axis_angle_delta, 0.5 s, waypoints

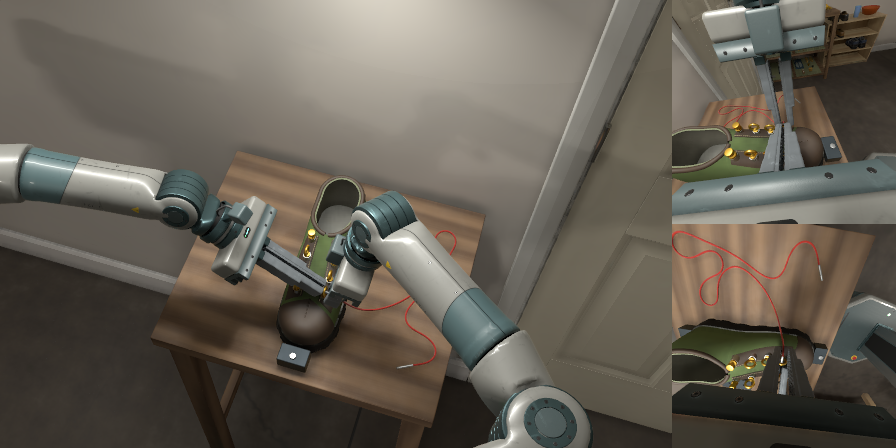R 627 -76 96, -5 26 -97, -98 -19 0, 13. L 622 -42 103, 15 -78 -60, -98 -19 0, 3. Base. Camera 96 -354 1279, 47 24 -85, 47 -88 1

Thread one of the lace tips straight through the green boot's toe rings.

right position: 0.0 0.3 2.7; rotation: 1.00 0.01 0.00 0.5; gripper: 1.8
left position: -0.4 1.9 0.8; rotation: 0.99 0.14 0.01 3.2; gripper: 0.0
base: 0.0 0.0 0.0
